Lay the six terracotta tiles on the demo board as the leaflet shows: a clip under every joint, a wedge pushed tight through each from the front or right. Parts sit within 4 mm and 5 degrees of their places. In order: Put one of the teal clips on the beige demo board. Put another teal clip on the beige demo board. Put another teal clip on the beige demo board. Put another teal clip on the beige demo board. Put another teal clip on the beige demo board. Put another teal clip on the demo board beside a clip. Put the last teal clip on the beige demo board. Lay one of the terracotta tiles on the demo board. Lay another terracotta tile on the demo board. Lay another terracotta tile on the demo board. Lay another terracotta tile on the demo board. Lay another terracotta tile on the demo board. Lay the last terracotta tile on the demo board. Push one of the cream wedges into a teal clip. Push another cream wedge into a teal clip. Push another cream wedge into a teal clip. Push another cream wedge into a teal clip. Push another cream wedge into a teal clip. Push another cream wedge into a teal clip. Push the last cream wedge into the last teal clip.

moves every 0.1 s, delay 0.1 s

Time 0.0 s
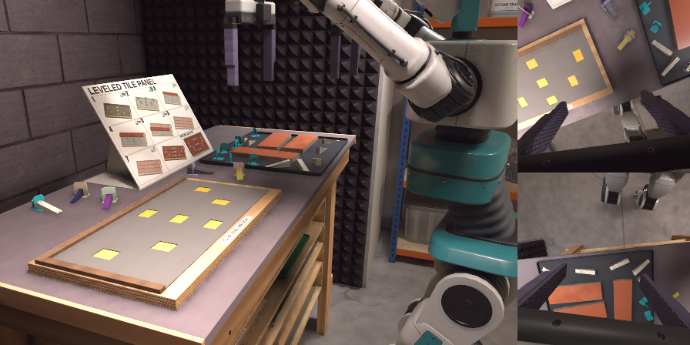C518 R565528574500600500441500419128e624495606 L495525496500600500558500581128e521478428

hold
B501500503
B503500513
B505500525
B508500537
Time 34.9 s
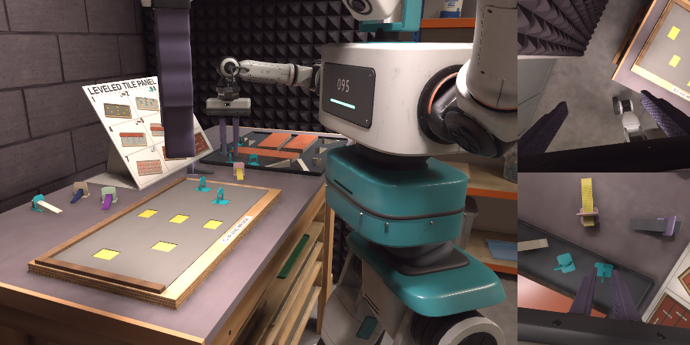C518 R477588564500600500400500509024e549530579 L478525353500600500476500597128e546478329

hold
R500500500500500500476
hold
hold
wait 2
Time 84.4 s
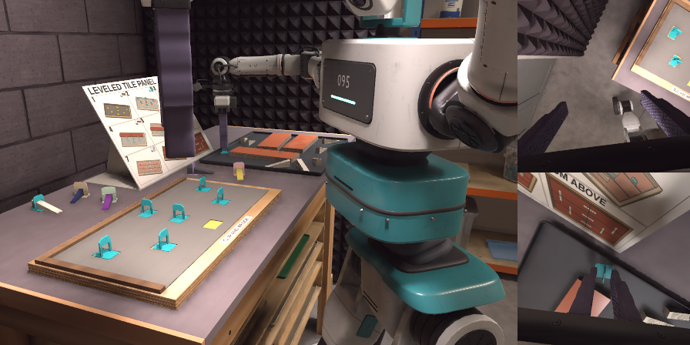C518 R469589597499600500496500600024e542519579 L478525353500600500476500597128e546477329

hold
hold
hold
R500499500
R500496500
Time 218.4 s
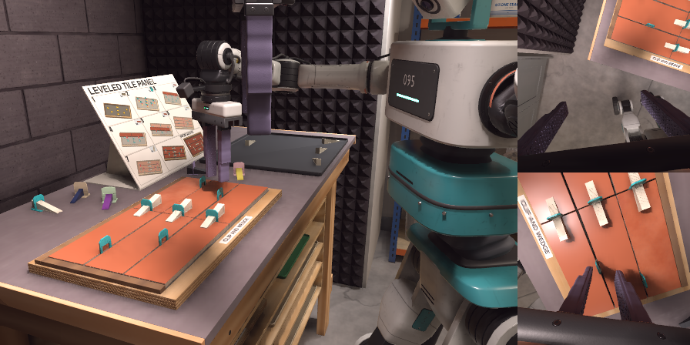C518 R479576479499600499446500584039e519525542 L498525376500600500492500600128e561478340

R536500545500533499500
R537501545500533498500
R537501545500534498500
R536501545501534498500
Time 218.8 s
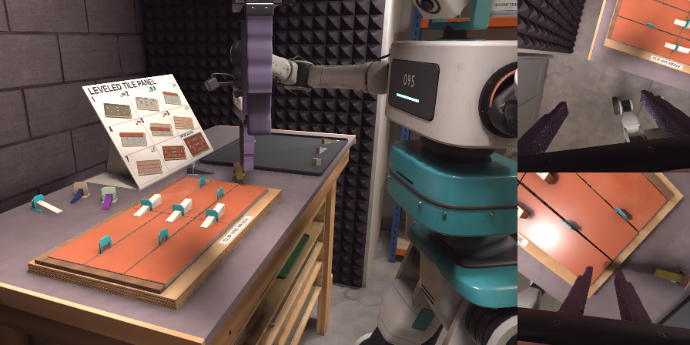C518 R494576497499600499488501599039e529527558 L498525376500600500492500600128e561478340

R536501545501533498500
R537500545500533498500
R536500545500533499500
R536501545501533499500
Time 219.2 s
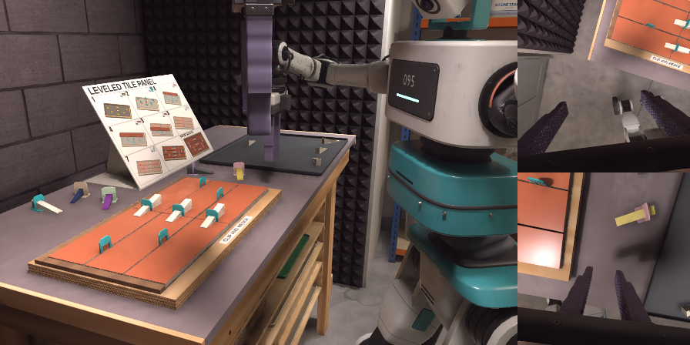C518 R510576517499600499538501592039e548526576 L498525376500600500492500600128e561478340

R536500545500533498500
R536500545500534498500
R537500545500534499500
R536500545501533499500
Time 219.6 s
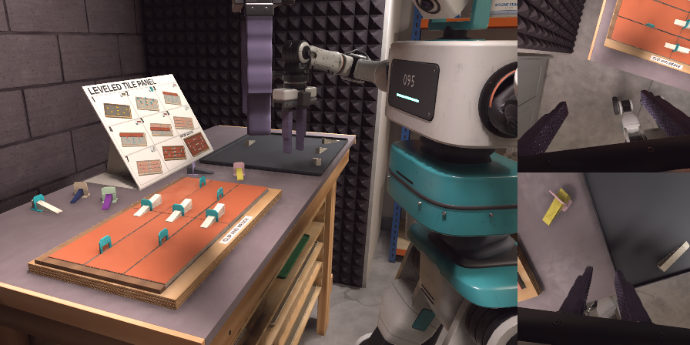C518 R526577537499600499579501561039e576523587 L498525376500600500492500600128e561478340

R535500544501532499500e566492498
R531502539500528499500e558496493
R526504532500523499500
R519509524501517499500
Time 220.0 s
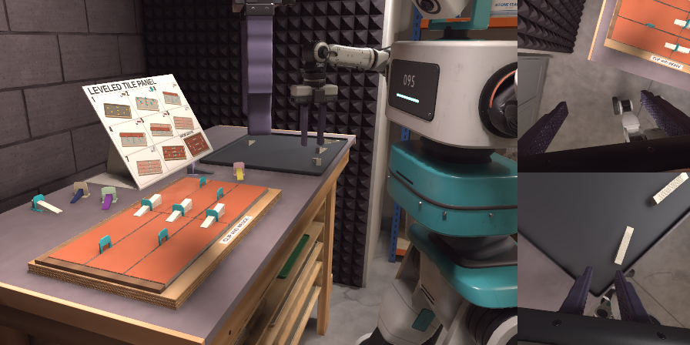C518 R542577556499600499599501515039e611519585 L498525376500600500492500600128e561478340

R512514516501512499500
R506513508501506500500
R502509503
R500505500500500500500
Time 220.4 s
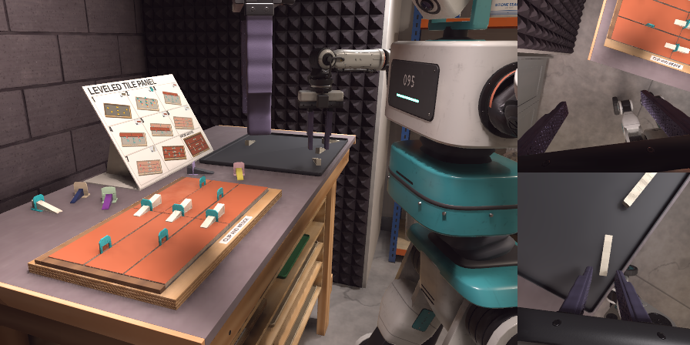C518 R545582561500600500600500504039e617517583 L498525376500600500492500600128e561478340

hold
R500500500
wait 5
R499500499
hold
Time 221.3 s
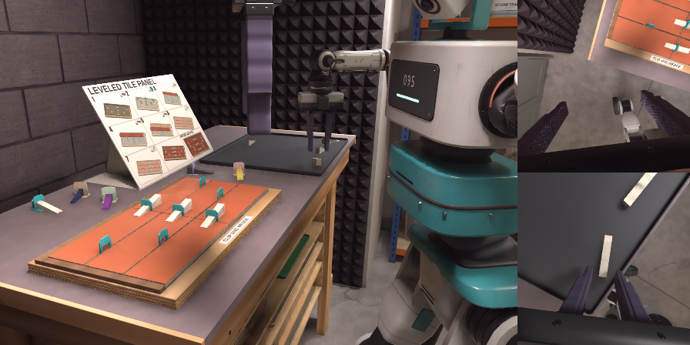C518 R545583561500600500600500504039e617517583 L498525376500600500492500600128e561478340

hold
hold
R500502500500500500486
R500506500
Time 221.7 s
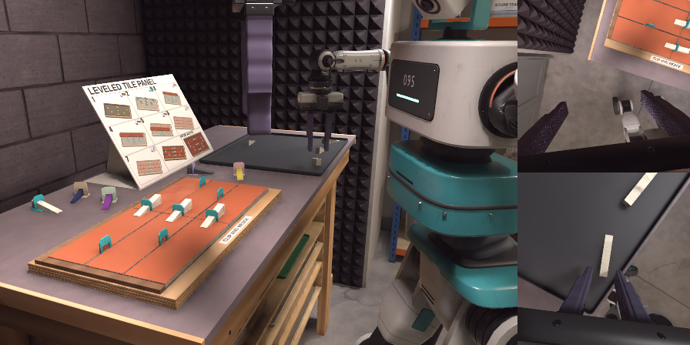C518 R545583560500600500600500504039e617517583 L498525376500600500492500600128e561478340

R500511500
R500515500
R500517500
R501516500
